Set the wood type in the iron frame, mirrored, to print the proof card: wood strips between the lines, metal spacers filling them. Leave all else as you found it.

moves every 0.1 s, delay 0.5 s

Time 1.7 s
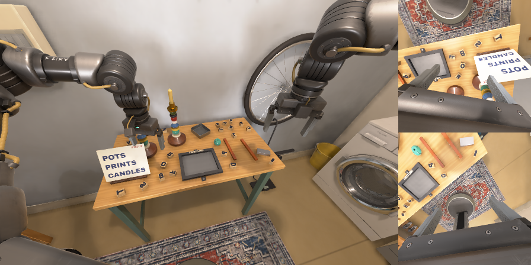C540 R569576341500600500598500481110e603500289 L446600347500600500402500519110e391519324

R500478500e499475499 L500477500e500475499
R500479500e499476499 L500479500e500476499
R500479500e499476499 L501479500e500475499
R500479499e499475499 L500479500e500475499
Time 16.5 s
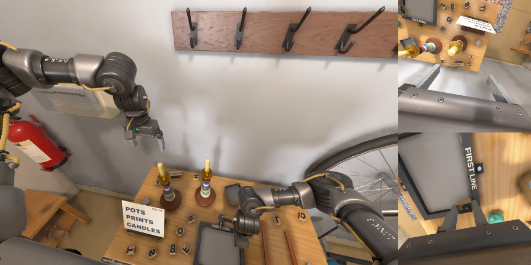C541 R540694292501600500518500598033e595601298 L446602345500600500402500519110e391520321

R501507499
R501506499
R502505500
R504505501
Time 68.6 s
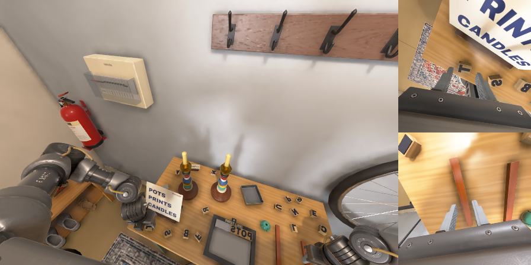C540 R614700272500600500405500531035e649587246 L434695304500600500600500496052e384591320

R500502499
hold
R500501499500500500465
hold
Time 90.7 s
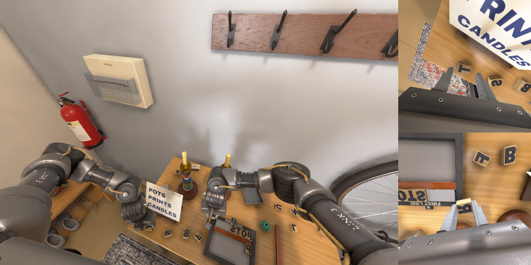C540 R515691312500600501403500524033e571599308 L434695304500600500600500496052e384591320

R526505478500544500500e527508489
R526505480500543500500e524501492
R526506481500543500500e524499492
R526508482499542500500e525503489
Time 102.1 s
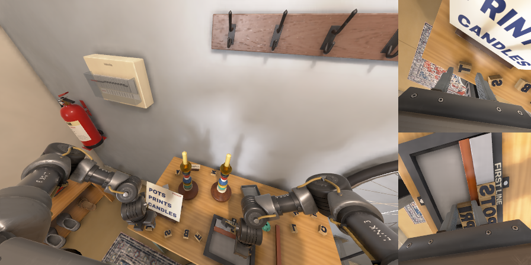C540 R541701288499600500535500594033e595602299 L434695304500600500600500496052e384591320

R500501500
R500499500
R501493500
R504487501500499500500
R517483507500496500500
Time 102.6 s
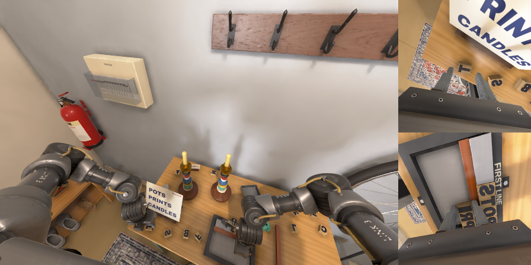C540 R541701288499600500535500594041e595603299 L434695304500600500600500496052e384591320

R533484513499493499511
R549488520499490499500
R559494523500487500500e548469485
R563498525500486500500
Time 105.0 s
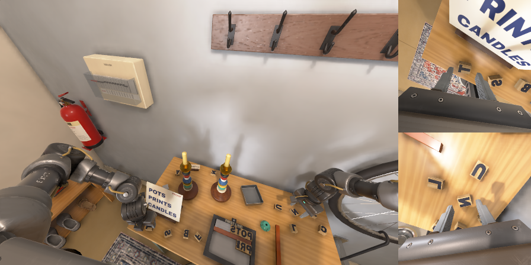C540 R626695322500600499470501595052e633582281 L434695304500600500600500496052e384592320

R500516500
R500513500
R500508501
R500504500
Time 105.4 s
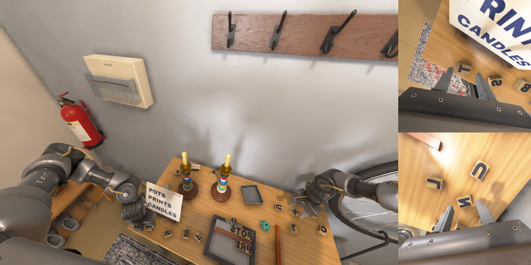C540 R626698322500600500469500595052e632583282 L434695304500600500600500496052e384592320

hold
hold
R500501500500500500460
R500501500500500500460
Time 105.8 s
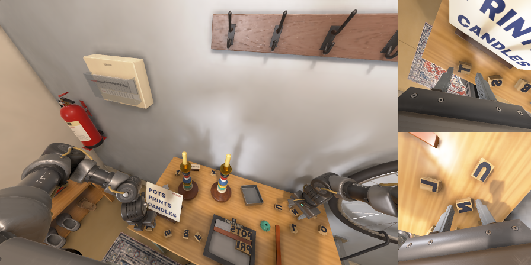C540 R626703322500600500469500595052e630587282 L434695304500600500600500496052e384592320

R500501500500500500460
R500501500500500500460
R500501500500500500466
hold
hold
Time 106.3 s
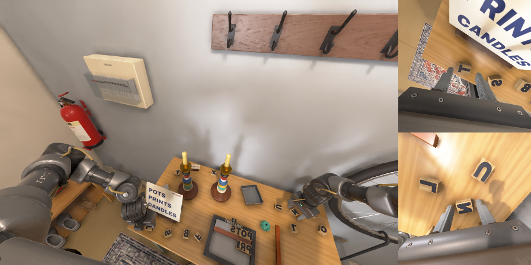C540 R626703322500600500469500595048e630587282 L434695304500600500600500496052e384592320

hold
R500491500
R498479500500501500500
R488463498500505500500
R475455494500509500500
R458459490500513500500e511472497
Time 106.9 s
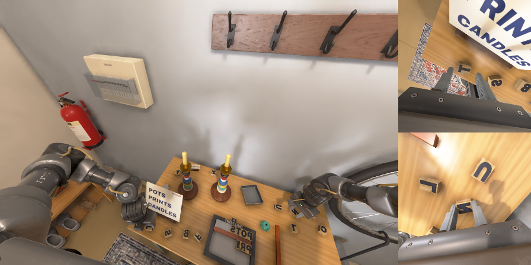C540 R626703322500600500469500595033e630587282 L434695304500600500600500496052e384592320

R445470486499514500500
R435482484499514500500
R431490484499513500500
R429496483500512500500e477506525
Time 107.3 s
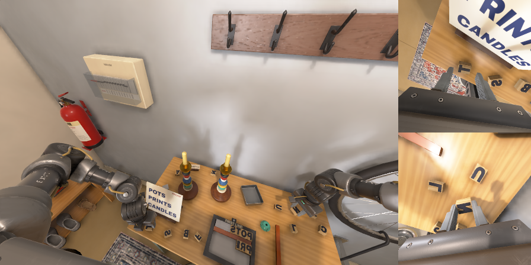C540 R621690321501600500475500597033e635578279 L434695304500600500600500496052e384592320

R430500483500511500500
R430502481500511501500
R429504480499511501500
R431507480499511500500
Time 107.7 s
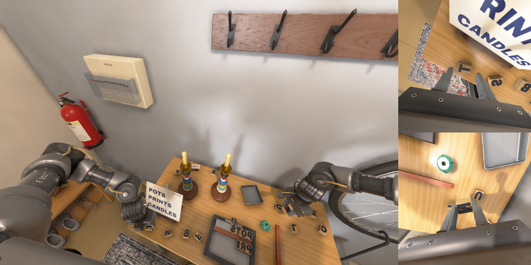C540 R598680315501600500493500600033e634575283 L434695304500600500600500496052e384591320

R432510478500511500500e447520530
R435514474500511500500
R439518471500512501500
R454525470500512500500
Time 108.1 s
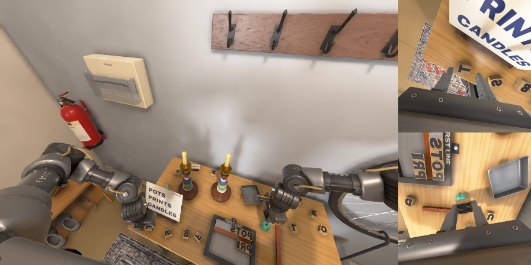C540 R570680308501600500508500600033e620581294 L434695304500600500600500496052e384591320

R469530471500511500500
R485530478500507500500
R495527486500504501500
R501521494500502500500
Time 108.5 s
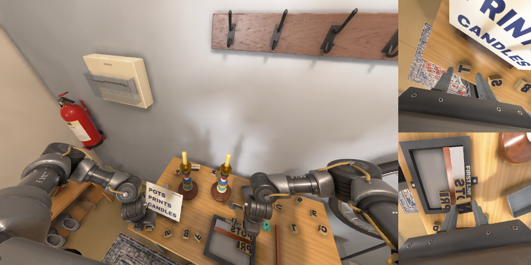C540 R544685298501600500523500597033e599592303 L435695304500600500600500496052e384591320

R501515498
R500508499
R500504500
R500502500
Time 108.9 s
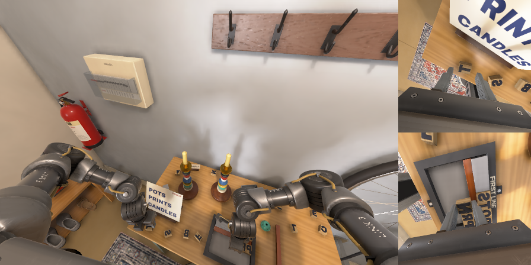C540 R535696289501600500534500594033e590603301 L434695304501600500600499496052e384591320

hold
hold
R501502500
R503503501
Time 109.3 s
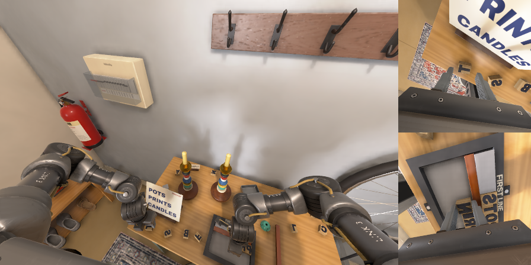C540 R536700288501600499535500594033e590606299 L434695304501600500600499496052e384591320

R504503502500501501500
R504503502
R503503501
R502503501
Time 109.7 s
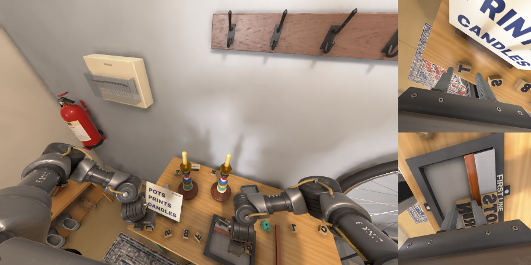C540 R536700288501600499535500594033e590606299 L434695304500600500600500496052e384591320

R501503500
R501503500500500499500
hold
hold
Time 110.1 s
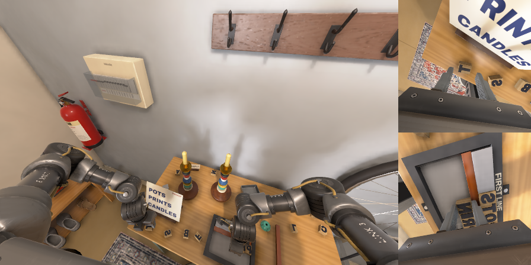C540 R537700289500600499536501593033e592606298 L434695304500600500600500496052e384591320

R501502500500500500510 L500507501
R501502500500500500508 L500512501500501501500
L500516501
R501501501 L500516501
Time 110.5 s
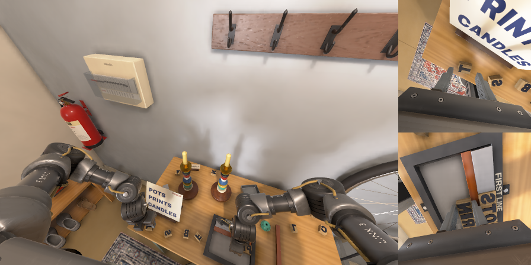C540 R537701289500600500535500594033e592606298 L435695304501600500600499496052e384591320

R501493500e500490506 L500513500
R504484500500501500500 L500508500500500499460
R516480499500504500500 L500504500500500499460
R532482497500508500519 L500502500500500500460
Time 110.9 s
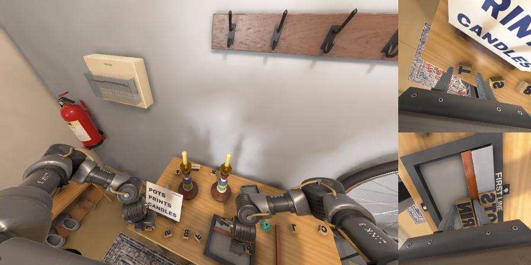C540 R537701289500600500535500594041e592606298 L434698305500600500600500495052e385594320

R549488496500512500500 L501501499500500500460
R562495494500515500500 L501500500500500500490
R567498494500517500500e564480465 L500501500500500500490
R565498493500517500500e560478461 L500501500500500500490
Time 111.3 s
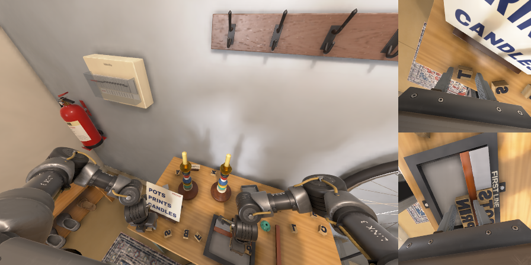C540 R540696289500600500537500593041e595603300 L434702305500600500600500495043e385596319

R558498494500515500500e551479461
R549499495500513500500e542482463
R538499497500510500500e529485472
R528500498500507500500
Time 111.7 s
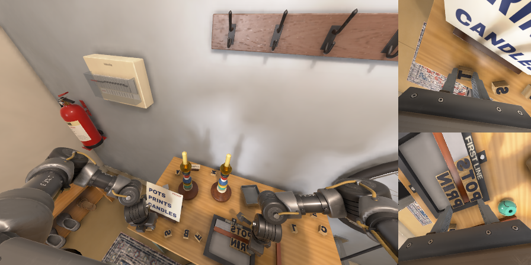C540 R562692287500600500554500584060e617596290 L434702305500600500600500495033e385596319

R519501499500504500500 L500501500
R512501499500503500500
R506501499
R503501499
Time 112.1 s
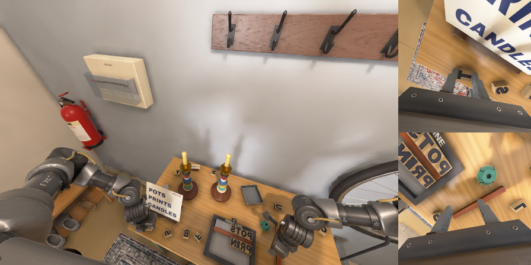C540 R582691286500600500569500572060e634590276 L434702305500600500600500495033e385596319

R501501500
hold
hold
L500493500
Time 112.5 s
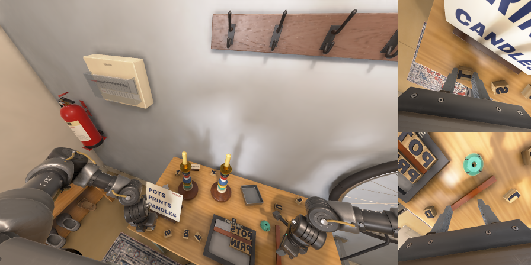C540 R588691285500600500572500569060e638588271 L434702305500600500600500495033e385596319

L503486499500501500500
L517481496501506500500
L532481491500512501500
L547484489500518501500e555502529
L555488488500523501500e569503530
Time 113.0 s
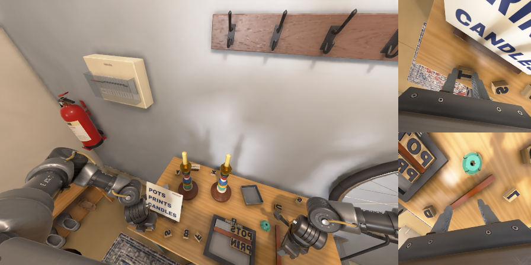C540 R588691285500600500572500569060e638588271 L434702304500600500600500495033e385595319

L557493489500528500500e573504524
L556495490500531500500e572502518
L553497492500532500500e569501512
L552498493500533500500e565499507
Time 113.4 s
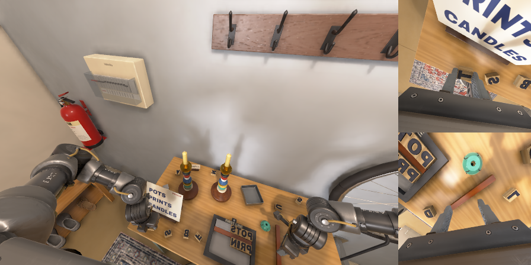C540 R588691285500600500572500569060e639588271 L443694302500600500599500484033e396595326

L551500494500534500500e560497503
L551501495500536500500e558495500
L550502495500536500500
L550503495500535500500
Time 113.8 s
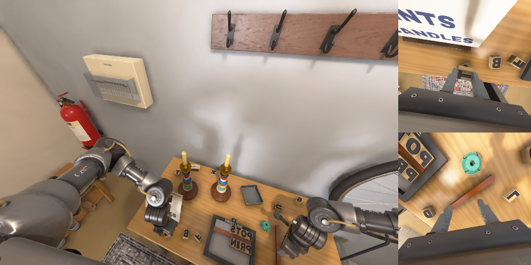C540 R588691285500600500572500569060e638588271 L465691298500600500585500448033e424596333

L552504495500534500500
L553505495500533500500
L554507494500532499500
L554508493500530499500e545499480
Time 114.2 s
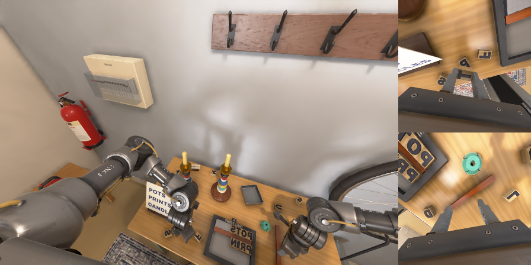C540 R588691285500600500572500569060e638588271 L485690296500600500551500414033e447596333

L548510492500526499500e536506479
L540510493500521500500e527510479
L530511495500516500500e518513482
L522510497500511499500e514509486
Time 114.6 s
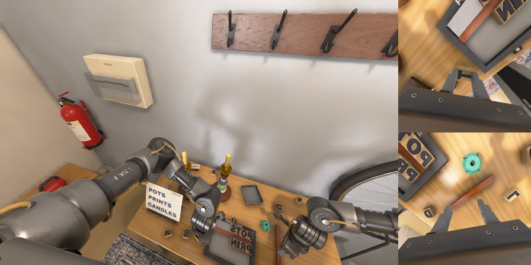C540 R588690285500600500572500569060e638588271 L506692294499600500507500400033e468595328

L513510498501507499500e508507491
L507509499e503506494
L503506500500501500500e499507496
L501504500e497505499
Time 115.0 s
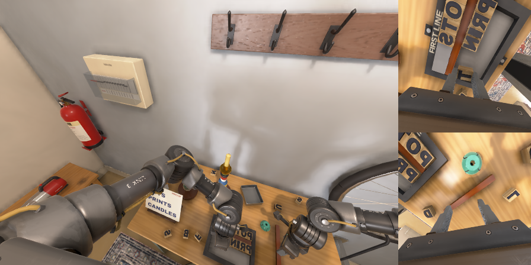C540 R588691285500600500572500569060e638588271 L524695292499600500473500404033e480599319

Le497503500
hold
hold
hold
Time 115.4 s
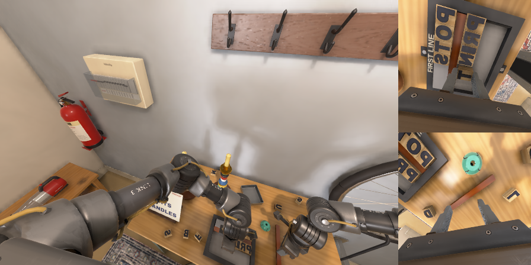C540 R588691285500600500572500569060e638588271 L529699291500600501465501406033e482603316

hold
L501502500500501500500
L503504501
L504504501
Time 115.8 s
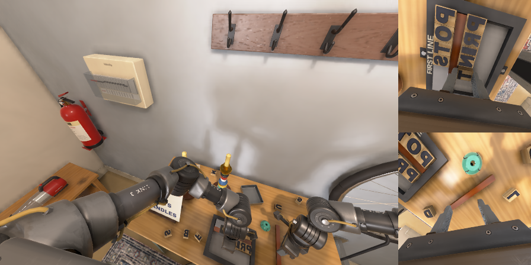C540 R588691285500600500572500569060e638588271 L529699291500600500465500406033e481604316

L504504501
L503503501
L501503501
L501503500
hold
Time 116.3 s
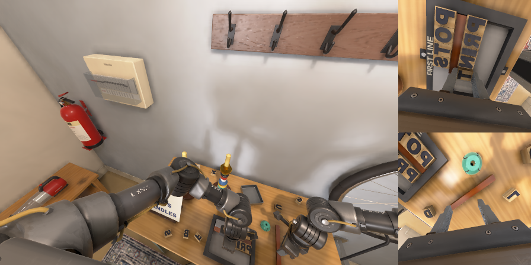C540 R588691285500600500572500569060e638588271 L530700291500600500464500407033e482604315

hold
hold
L500501500500501500510
L500501500500501500508
